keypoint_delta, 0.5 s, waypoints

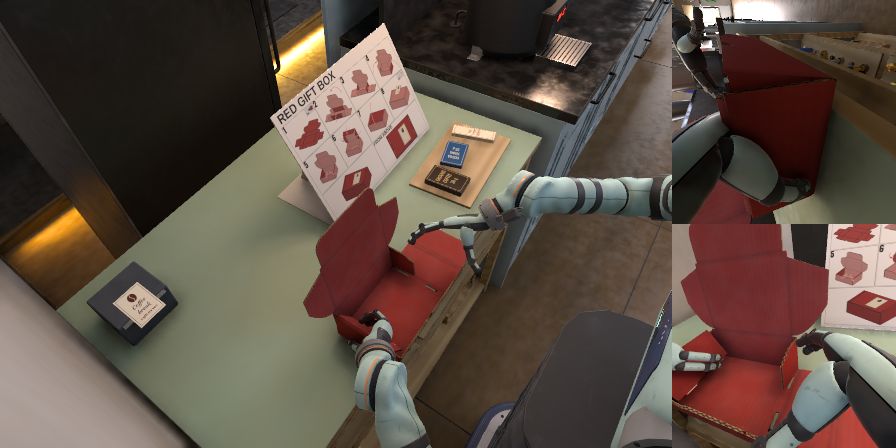R 150 771 516, -42 61 -67, -82 6 57, 81, tips 12 -31 90, 18 109 90, 4 110 91. L -17 828 394, -57 70 43, -61 0 -80, 35, tips 13 -19 104, 18 -69 105, 3 -62 105. Base. Camera 853, -6 78 62, 100 7 0

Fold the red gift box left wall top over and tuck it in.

R495536501503500499503502499t501500499i500501499m500501499 L500510499499495507494495500t501500500i500500500m500502500
